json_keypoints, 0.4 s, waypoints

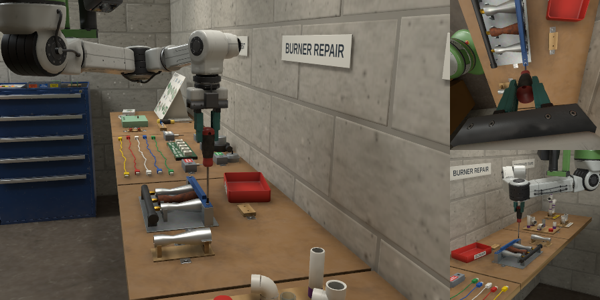R 721 -13 243, 0 0 -100, 100 7 0, 31. Base. Camera 476 -1125 481, 25 94 -23, 97 -25 1
{"arm": {"points": [720.9, -13.2, 362.9, 695.2, -14.9, 243.0, 746.0, -11.5, 242.9]}, "base": [0.0, 0.0, 0.000]}

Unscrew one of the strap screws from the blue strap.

{"arm": {"points": [722.5, -12.8, 362.8, 716.5, -5.3, 242.8, 728.8, -21.3, 242.9]}, "base": [-0.1, 0.0, 0.000]}
